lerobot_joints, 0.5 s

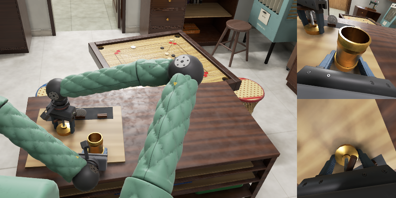R joints -60 141 56 112 107 -69 -81, 714 -159 26, 0 0 -100, 58 81 0, 67. L joints 114 -6 -116 126 33 -86 -51, 551 -263 26, 85 -31 -42, -34 -94 0, 67. Torso joints 489. Camera -200 -153 904, 72 -30 -63, -34 -94 7
{"right_j1.pos": -59.8, "right_j2.pos": 141.0, "right_j3.pos": 55.5, "right_j4.pos": 112.4, "right_j5.pos": 106.6, "right_j6.pos": -68.8, "right_j7.pos": -81.1, "right_grip.pos": 61, "left_j1.pos": 114.4, "left_j2.pos": -5.7, "left_j3.pos": -116.4, "left_j4.pos": 126.5, "left_j5.pos": 33.0, "left_j6.pos": -86.5, "left_j7.pos": -50.8, "left_grip.pos": 61, "t1.pos": 488.8}

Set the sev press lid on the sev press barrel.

{"right_j1.pos": -56.0, "right_j2.pos": 138.9, "right_j3.pos": 58.7, "right_j4.pos": 113.1, "right_j5.pos": 110.3, "right_j6.pos": -73.7, "right_j7.pos": -92.5, "right_grip.pos": 52, "left_j1.pos": 114.6, "left_j2.pos": -5.6, "left_j3.pos": -116.1, "left_j4.pos": 126.6, "left_j5.pos": 33.2, "left_j6.pos": -86.4, "left_j7.pos": -50.9, "left_grip.pos": 52, "t1.pos": 487.2}
